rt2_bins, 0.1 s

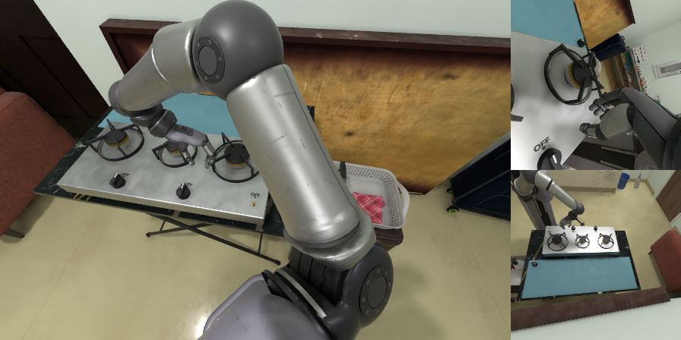R 445 -142 875, -21 14 -97, -52 -85 -2, 25, tips 13 20 105, 18 58 105, 4 59 105, -11 59 102. Base. Head -40 55. Camera 106 -47 1292, 44 -37 -82, -64 -77 0

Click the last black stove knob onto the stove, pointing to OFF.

0 127 110 129 127 128 140 174 128 128 128 128 128 128 128 128 128 128 128 128 128 128 128 128 128
